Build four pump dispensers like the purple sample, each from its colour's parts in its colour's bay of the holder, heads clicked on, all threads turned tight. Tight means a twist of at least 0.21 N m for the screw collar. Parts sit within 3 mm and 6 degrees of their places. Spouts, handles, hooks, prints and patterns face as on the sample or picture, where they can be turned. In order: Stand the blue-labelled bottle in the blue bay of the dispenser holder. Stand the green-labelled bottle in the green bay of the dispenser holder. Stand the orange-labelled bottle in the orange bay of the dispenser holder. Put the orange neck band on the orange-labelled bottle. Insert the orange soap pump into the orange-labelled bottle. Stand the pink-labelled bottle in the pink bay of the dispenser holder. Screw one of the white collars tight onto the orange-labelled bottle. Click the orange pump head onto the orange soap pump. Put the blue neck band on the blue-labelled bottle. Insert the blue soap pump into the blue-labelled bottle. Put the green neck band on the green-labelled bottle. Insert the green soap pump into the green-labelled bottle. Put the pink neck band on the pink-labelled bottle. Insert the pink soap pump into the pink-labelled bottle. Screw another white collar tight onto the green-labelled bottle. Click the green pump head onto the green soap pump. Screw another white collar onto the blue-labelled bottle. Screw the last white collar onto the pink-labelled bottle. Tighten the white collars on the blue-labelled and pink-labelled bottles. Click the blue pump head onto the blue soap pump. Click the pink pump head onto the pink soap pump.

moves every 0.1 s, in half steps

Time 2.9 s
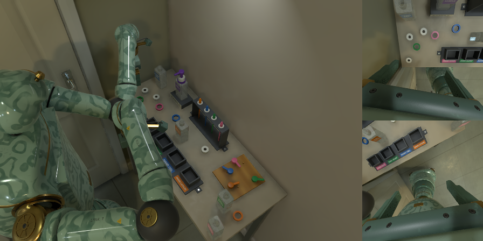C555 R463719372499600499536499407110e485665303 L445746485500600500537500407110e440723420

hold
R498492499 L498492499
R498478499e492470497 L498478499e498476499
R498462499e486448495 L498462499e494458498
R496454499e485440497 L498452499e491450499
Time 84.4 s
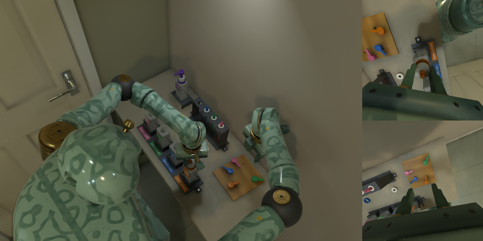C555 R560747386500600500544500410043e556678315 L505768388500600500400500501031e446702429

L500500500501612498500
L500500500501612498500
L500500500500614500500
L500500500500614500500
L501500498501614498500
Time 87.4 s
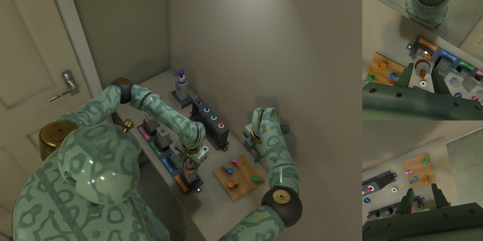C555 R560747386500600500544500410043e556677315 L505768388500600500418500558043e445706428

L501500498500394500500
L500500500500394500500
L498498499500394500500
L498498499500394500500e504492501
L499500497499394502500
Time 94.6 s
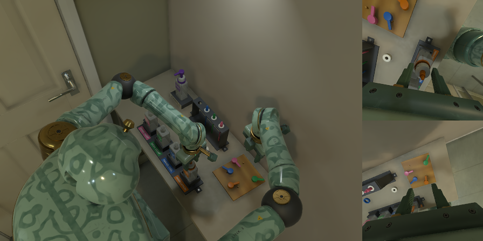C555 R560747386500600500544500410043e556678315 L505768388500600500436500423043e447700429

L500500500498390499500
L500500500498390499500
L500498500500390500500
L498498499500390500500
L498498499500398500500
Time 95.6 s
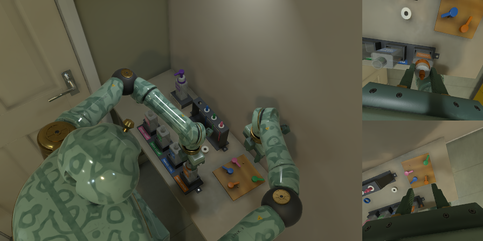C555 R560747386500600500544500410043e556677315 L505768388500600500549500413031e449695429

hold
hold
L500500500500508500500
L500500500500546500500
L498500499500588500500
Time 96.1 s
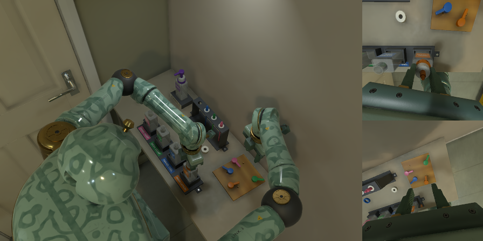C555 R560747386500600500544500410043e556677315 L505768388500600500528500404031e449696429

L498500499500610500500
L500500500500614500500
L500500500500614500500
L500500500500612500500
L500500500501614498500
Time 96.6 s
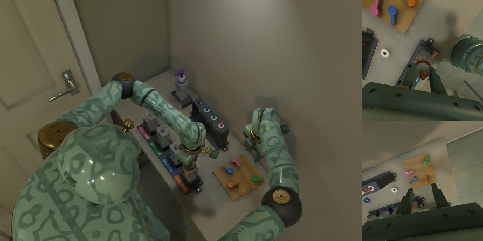C555 R560747386500600500544500410043e556677315 L505769388499600499431499427031e447700429

L500500500501612498500
L500500500501614498500
L500500500501612498500
L500498500501612498500
L500498500501612498500
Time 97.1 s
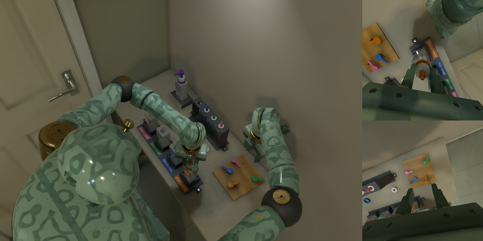C555 R560747386500600500544500410043e556677315 L505769388499600500403500522031e446703428

L500500500501612498500e493522495
L500500500501614498500
L501500498500614500500
L501500498500614500500
L501500498498614499500
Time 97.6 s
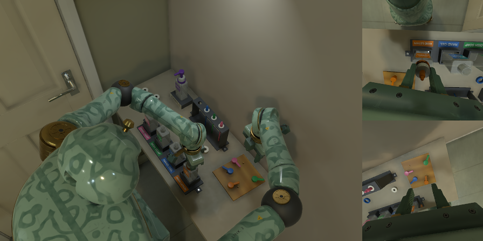C555 R560747386500600500544500410043e556677315 L505769388499600500470499595031e445708427

L498500499498612499500
L498500499498614499500
L499500497498612499500
L501500498500612500500
L501500498500604500500
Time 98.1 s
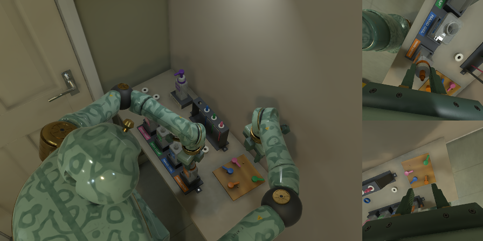C555 R560747386500600500544500410043e556677315 L505769388500600500559500581031e444711426

L499500497498568499500
hold
hold
hold
L500500500500502500512
hold
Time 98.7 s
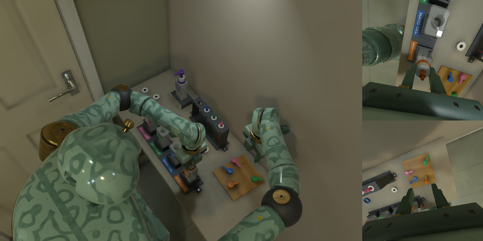C555 R560747386500600500544500410043e556677315 L505769388500600500580500560038e444713426

hold
hold
L498498499500484500500
L498498499500456500500
L500498500500436500500
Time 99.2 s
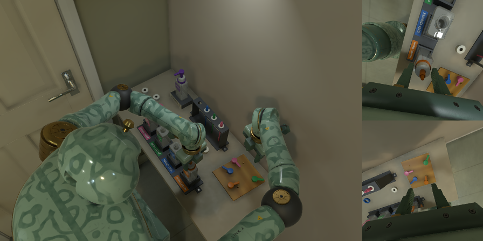C555 R560747386500600500544500410043e556677315 L505769388500600500575500567043e444712426

L500500500500430500500e502498501
L500500500500446500500
L498498499500472500500
hold
hold
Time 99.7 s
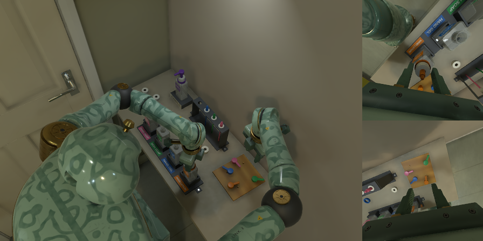C555 R560747386500600500544500410043e556677315 L505769388500600500539500592043e444711426

L500500500500502500477
hold
hold
hold
L498500499500506500500
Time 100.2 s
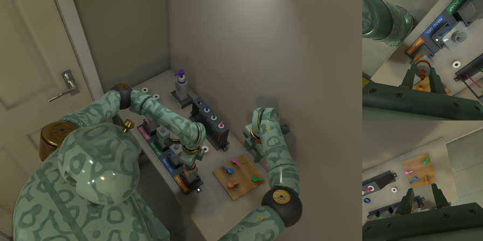C555 R560747386500600500544500410043e556678315 L505769388500600500539500592030e444711426

L498500499500516500500
L498500499500518500500
hold
hold
hold
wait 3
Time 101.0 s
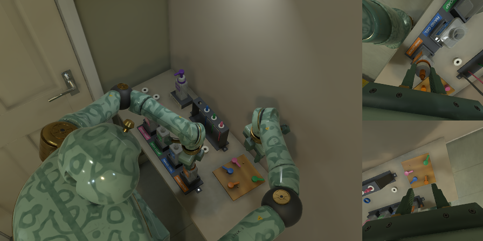C555 R560747386500600500544500410043e556678315 L505769388500600500547500588030e444712426

hold
L498500499500502500517
hold
hold
hold
L500486500500498500500
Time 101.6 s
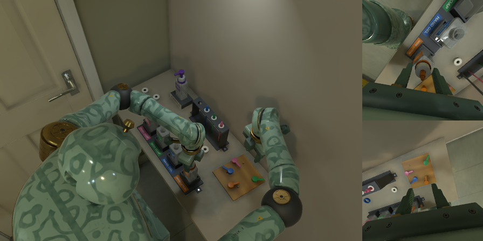C555 R560747386500600500544500410043e556678315 L505769388500600500548500588047e444712426

L499464502500490500500
R495510497 L496444512500470500500
R488532492 L493432531500440500500
R479558488 L487444557500418500509
R470582484 L483476581500412500500
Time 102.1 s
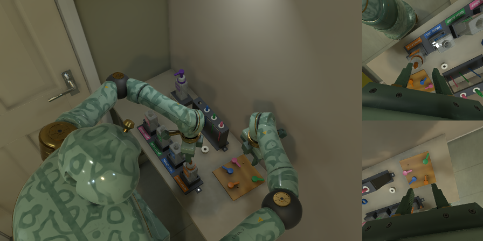C555 R558753385500600500544500410043e557681314 L504756395501600500510500600057e441701431

R465596480 L480508596500412500500
R464600478 L479532600499414502500
R466596479e497564491 L479542597499418502500
R468592480 L479546593502418501500
R473580483 L479546593503418499500
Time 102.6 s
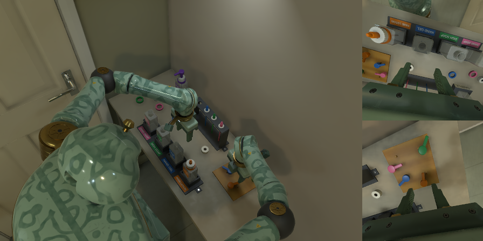C555 R549779379500600500544500410043e556697313 L499764421500600499435500576056e428700435

R479556488 L479548593500420500500
R487532491 L480546596500418500500
R495512497 L481546594502418501500
R498502499 L482546592503418499500
L481548591501418498500
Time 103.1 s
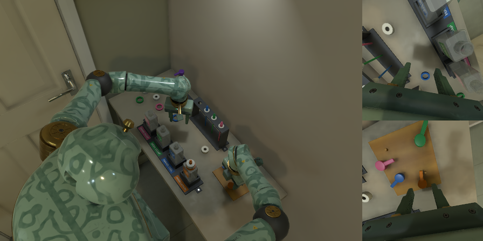C555 R546788378500600500544500410043e555702312 L493777446499600499401499510056e424704434

L483550588501418498500
L486554580500420500500
L488552562502432501500
L494544537503452499500
L497528518503470499500
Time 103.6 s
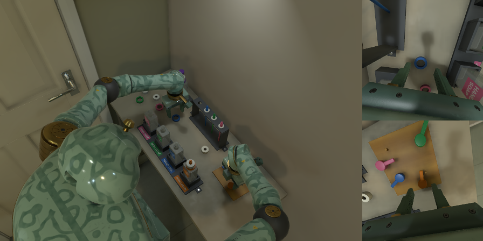C555 R546788378500600500544500410043e555702312 L489789464499600499413499451056e430710431

hold
hold
hold
hold
L500500500
R500504500
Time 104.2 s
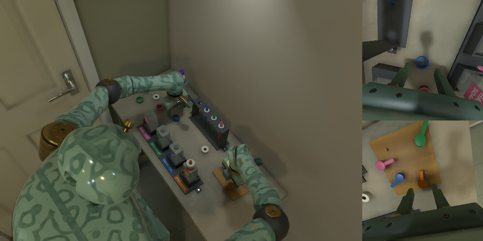C555 R546788378500600500544500410043e555702312 L489792466500600500418500443056e431711431

R500522500
R500542500
R500544500
R498536499
R499520497
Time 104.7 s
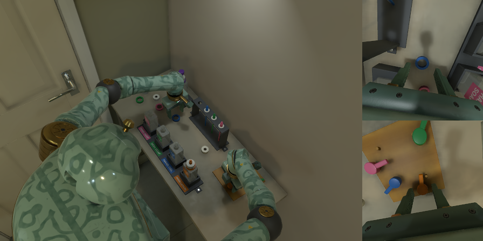C555 R546796378500600500544500410043e551707314 L489792466500600500418500443056e431711431

hold
hold
R500498500500500500469
hold
hold
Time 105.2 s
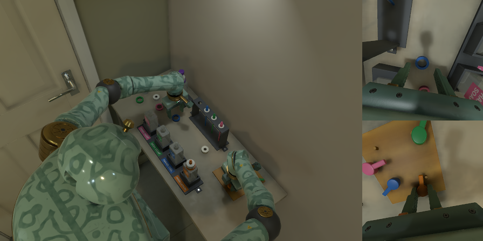C555 R546797378500600500544500410023e551708314 L489792466500600500418500443056e431711431

hold
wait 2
R497480501500508500500
R494460501500518500500
R489450502500544500500
R482448502499568502500
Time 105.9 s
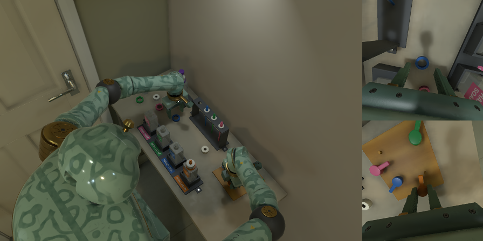C555 R545792378500600500535500406023e553704313 L489792466500600500418500443056e431711431

R474448506499580502500
R465450508500582500500
R460454509500580500500
R458456508502582501500
R457456509502582501500e497498505
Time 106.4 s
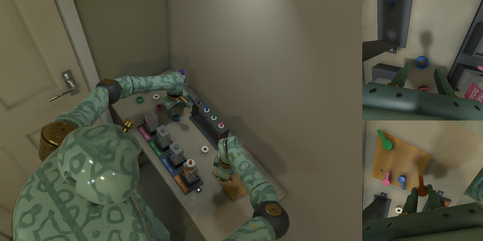C555 R536778380500600500456500410023e554699314 L489792466500600500418500443056e431711431

R459454510500582500500
R459456510499582502500
R459456510500582500500
R458456508500582500500
R458454508500582500500
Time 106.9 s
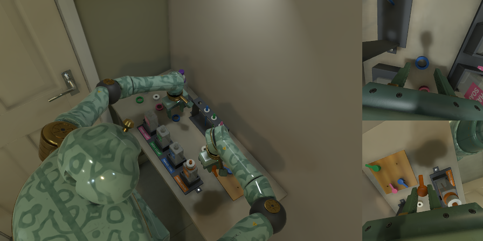C555 R526767383500600500410500457023e552698317 L489792466500600500418500443056e431711431

R458454508502582501500
R457456509502582501500
R457460509499582502500e481506521
R454464510499582502500
R452472510500578500500
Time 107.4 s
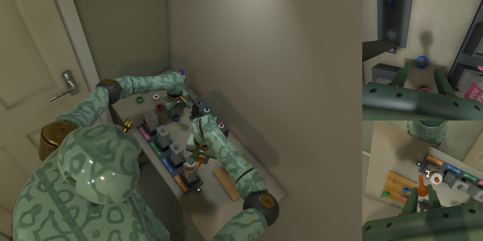C555 R515756385500600500405500531023e548698321 L489792466500600500418500443056e431711431

R453476511500574500500
R463484508500558500500
R475492505500538500500
R487498501500518500500
hold
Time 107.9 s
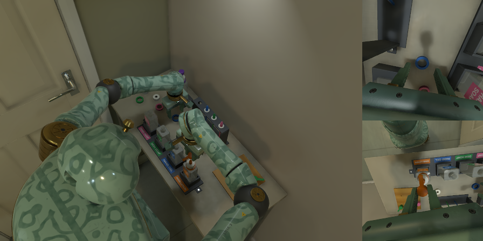C555 R505751388501600500434500575023e543699326 L489792466500600500418500443056e431711431

hold
R498498499
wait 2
R500512500500502500500
R499526502
R499528502502502501500e498510499
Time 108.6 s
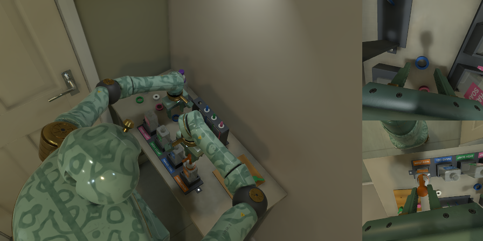C555 R505755388500600500435500576023e543701326 L489792466500600500418500443056e431711431

R499522502e500504500
R500518500
R499516497
R499514497
R501518498
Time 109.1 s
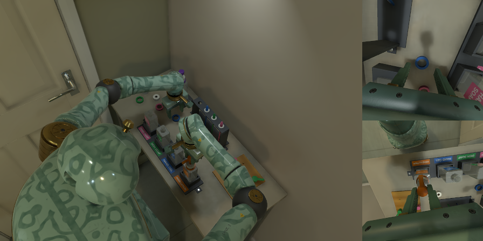C555 R505758388500600501435499576023e543702325 L489792466500600500418500443056e431711431

R500522500
R500526500
R500528500
R500528500
hold
hold
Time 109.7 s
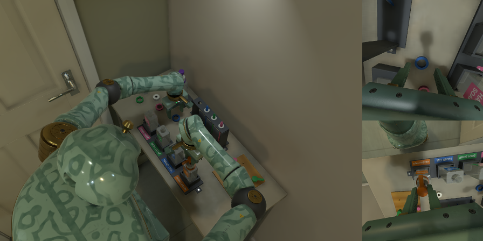C555 R505759388500600501435499576023e542703325 L489792465500600500418500443056e431711431

R500514500
R499506497
R499500497
R500494500
hold
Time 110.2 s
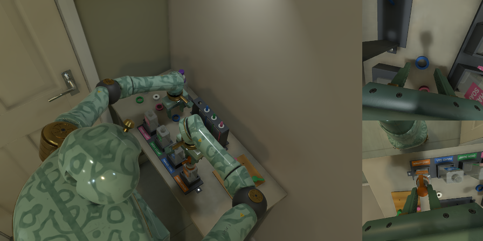C555 R505759388500600500435500576023e543702325 L489792466500600500418500443056e431711431

R498494499
hold
hold
R501502498 L500522500
R501504498500500500518 L501542498
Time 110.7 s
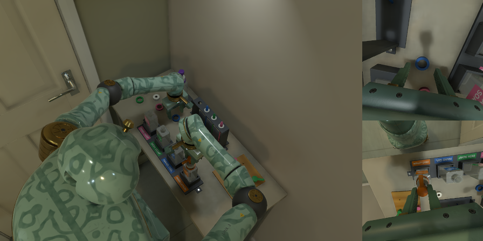C555 R505759388500600501435500576028e543702325 L489795466499600500418499443056e432712430

R500504500 L503546499
L500534500
L500518500
hold
L498500499
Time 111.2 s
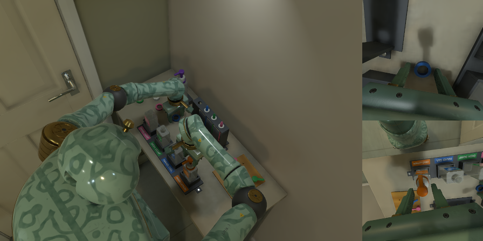C555 R505759388500600500435500576041e543702325 L489801466500600500418500443056e436716427

L498500499500500500476
hold
hold
hold
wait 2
R502478494500488500500 L499476497501498498500
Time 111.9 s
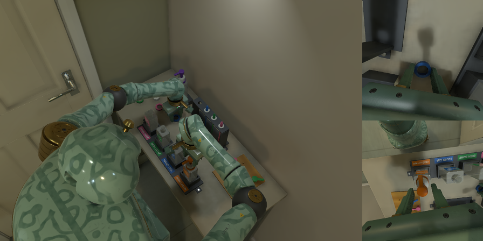C555 R505759388500600500435500576041e543702325 L489801466499600500418500443037e436716427

R506458487500472500500 L501450496500496500500
R519454469500440500500 L500426483500488500500e462458527
R531462451498412499489 L501414467500482500500
R544470433498400499500 L500414444498478499500
R551480423500398500500 L501424428497478501500
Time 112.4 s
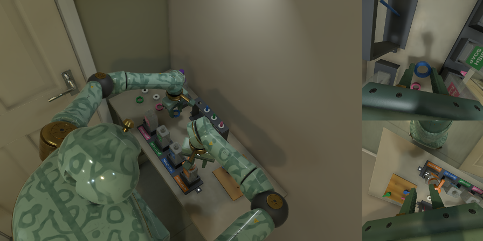C555 R513749376500600500401500516030e553691318 L489781457501600501427501432037e425706434

R553486420500398500500e560466425 L501430418497478501500
R550488425498406499500e547472428 L502436413499478502500
R538490441498428499500 L499442410499478502500
R525494461498452499500 L502448406497478501500
R512498479498474499500 L501460401497478501500
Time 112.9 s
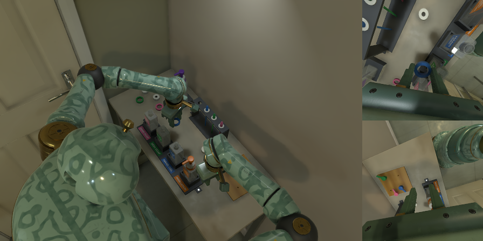C555 R523747361500600500412500452030e564684302 L490765434501600501442501419037e419698436

L503468397499478502500
L503476397499480502500
L503482405499482502500
L501488428497486501500
L503492451497490501500
